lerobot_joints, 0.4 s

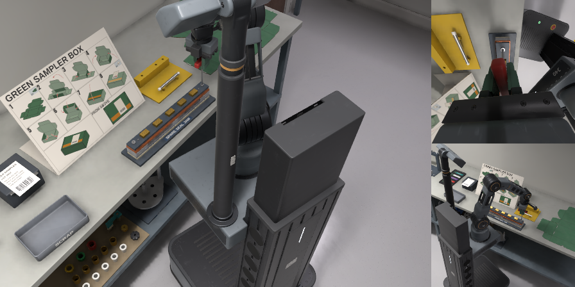R joints 15 11 120 0 50 -130, 418 -96 175, -1 0 -100, -90 -43 1, 17. Torso joints 490. Base. Camera -544 569 1168, 50 -38 -77, -59 -81 2
{"j1.pos": 15.0, "j2.pos": 10.6, "j3.pos": 120.0, "j4.pos": -0.2, "j5.pos": 50.0, "j6.pos": -130.4, "grip.pos": 18, "t1.pos": 489.8, "forward.pos": 0.0, "left.pos": 0.0, "turn_left.pos": 0.0}

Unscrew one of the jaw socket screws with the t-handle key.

{"j1.pos": 15.1, "j2.pos": 10.5, "j3.pos": 119.9, "j4.pos": 0.1, "j5.pos": 50.2, "j6.pos": -100.6, "grip.pos": 1, "t1.pos": 489.8, "forward.pos": 0.0, "left.pos": 0.0, "turn_left.pos": 0.0}
